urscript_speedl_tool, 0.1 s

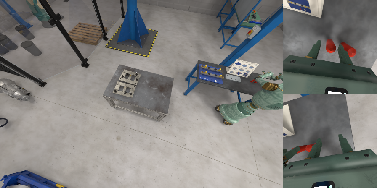R 2562 1450 1108, 14 88 45, 96 -1 -28, 52. L 2388 1503 1149, 6 97 24, 96 1 -27, 52. Base. Camera 1613, 3 89 45, 100 -3 0

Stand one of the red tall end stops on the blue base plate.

speedl(in_tool([0.000, 0.000, 0.000, 0.00, 0.00, 0.00]), a=5) # right
rq_move(135) # right
speedl(in_tool([-0.045, 0.012, 0.140, 0.00, 0.00, 0.00]), a=5) # left
rq_move(135) # left
set_base([0.000, 0.000, 0.00])
